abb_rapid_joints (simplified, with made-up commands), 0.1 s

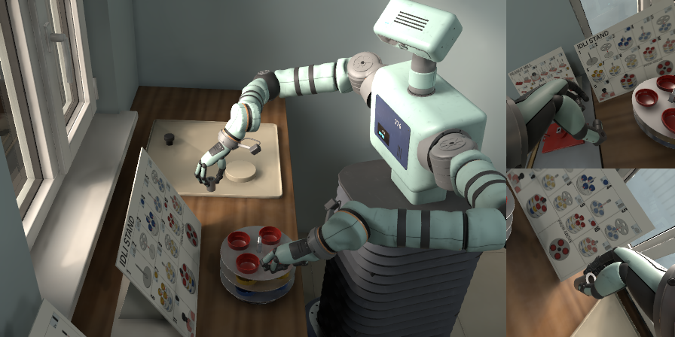R joints 69 45 -52 103 73 -98 89, 567 -101 148, 0 0 -100, 99 12 0, 16, tips 13 25 104, 18 53 105, 3 56 105. L joints 81 100 -76 112 106 -43 51, 515 329 232, 1 -35 -94, -100 1 -2, 26, tips 13 -13 91, 13 -66 92, 6 -37 63. Torso joints 222. Base. Camera 841 1094 1070, -25 -77 -58, -96 28 5
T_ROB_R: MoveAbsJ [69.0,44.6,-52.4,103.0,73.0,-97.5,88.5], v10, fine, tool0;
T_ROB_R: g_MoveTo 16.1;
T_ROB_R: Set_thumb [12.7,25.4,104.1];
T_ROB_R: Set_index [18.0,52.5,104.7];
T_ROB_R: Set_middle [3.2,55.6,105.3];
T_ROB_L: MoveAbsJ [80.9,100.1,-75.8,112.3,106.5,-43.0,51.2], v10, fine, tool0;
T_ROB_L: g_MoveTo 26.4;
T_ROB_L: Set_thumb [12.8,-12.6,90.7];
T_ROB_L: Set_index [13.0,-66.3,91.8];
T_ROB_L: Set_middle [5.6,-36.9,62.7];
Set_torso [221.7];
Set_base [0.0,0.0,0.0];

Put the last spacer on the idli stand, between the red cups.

T_ROB_R: MoveAbsJ [73.9,37.8,-55.0,102.0,74.6,-104.6,97.9], v300, fine, tool0;
T_ROB_R: g_MoveTo 1.2;
T_ROB_R: Set_thumb [13.0,35.1,101.2];
T_ROB_R: Set_index [17.1,47.5,103.3];
T_ROB_R: Set_middle [3.9,50.7,103.2];
T_ROB_L: MoveAbsJ [80.9,100.1,-75.8,112.4,106.5,-42.9,51.1], v10, fine, tool0;
T_ROB_L: g_MoveTo 26.2;
T_ROB_L: Set_thumb [12.9,-12.8,90.7];
T_ROB_L: Set_index [12.9,-66.1,91.7];
T_ROB_L: Set_middle [5.6,-36.9,62.8];
Set_base [0.0,0.1,0.0];
